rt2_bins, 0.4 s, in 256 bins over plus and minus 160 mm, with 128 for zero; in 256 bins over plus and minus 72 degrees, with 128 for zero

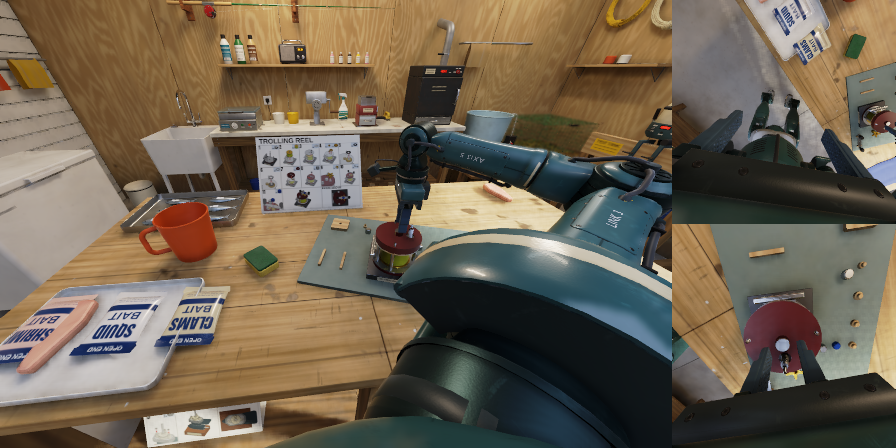R 286 -528 165, 0 0 -100, 59 -81 -1, 36. L 352 19 513, 0 0 -100, 0 -100 0, 110. Base. Head -47 35. Camera 89 -65 493, 55 -60 -57, -74 -68 0

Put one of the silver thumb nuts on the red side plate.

0 119 78 146 128 128 65 172 128 128 128 128 128 128 0 128 128 128 128 128
